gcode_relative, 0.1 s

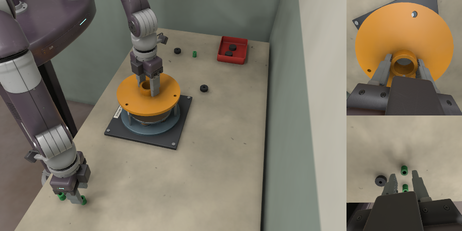R 393 -399 57, 0 0 -100, 29 -96 0, 34. L 433 -31 137, 0 0 -100, -91 40 0, 54. Base. Camera 757 -650 737, -25 64 -73, 93 36 0

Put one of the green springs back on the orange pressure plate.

T1 G91 G1 X-0.2 Y-0.2 Z-8.6
T2 G91 G1 X0.6 Y0.3 Z-3.8 A0.0 B0.0 C0.0 S43.4
